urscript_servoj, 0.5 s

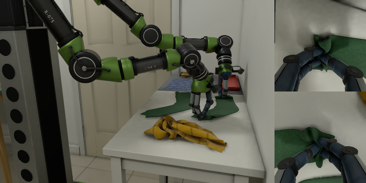R joints -25 22 77 16 -61 155, 603 50 819, 1 1 -100, -68 -73 -1, 0, tips 0 -9 146, 12 5 147, -12 5 147. L joints 15 40 46 39 -91 84, 683 313 818, 0 1 -100, 17 -99 -1, 0, tips 0 8 145, 12 -3 147, -12 -4 147. Torso joints 619. Base. Camera 659 -854 1154, -31 91 -27, 95 32 -4
servoj([-0.4312, 0.3850, 1.3369, 0.2812, -1.0679, 2.7033]) # right
rq_move(255) # right
set_thumb([0.000, -0.009, 0.146]) # right
set_index([0.012, 0.005, 0.147]) # right
set_middle([-0.012, 0.005, 0.147]) # right
servoj([0.2654, 0.7034, 0.8114, 0.6877, -1.5835, 1.4599]) # left
rq_move(255) # left
set_thumb([0.000, 0.008, 0.145]) # left
set_index([0.012, -0.003, 0.147]) # left
set_middle([-0.012, -0.004, 0.147]) # left
set_torso([0.619])
set_base([0.000, 0.000, 0.0000])

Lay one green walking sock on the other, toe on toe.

servoj([-0.4646, 0.3257, 1.6941, 0.2306, -1.3503, 2.8165]) # right
set_thumb([0.000, 0.018, 0.130]) # right
set_index([0.012, -0.016, 0.135]) # right
set_middle([-0.012, -0.015, 0.136]) # right
servoj([0.2858, 0.5504, 1.3414, 0.7300, -1.8849, 1.6987]) # left
set_thumb([0.000, -0.017, 0.131]) # left
set_index([0.012, 0.017, 0.135]) # left
set_middle([-0.012, 0.017, 0.135]) # left
set_base([0.000, 0.000, 0.0001])
